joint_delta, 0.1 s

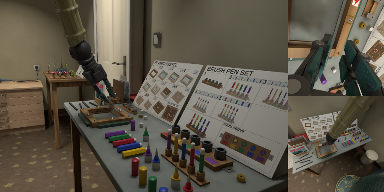R joints 156 -7 26 127 -83 -22 25, 639 -19 918, 49 -9 -87, 85 -16 50, 25. Torso joints 522. Camera 161 -872 1124, 61 76 -21, 78 -62 2

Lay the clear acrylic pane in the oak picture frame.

R500497499501496503505500
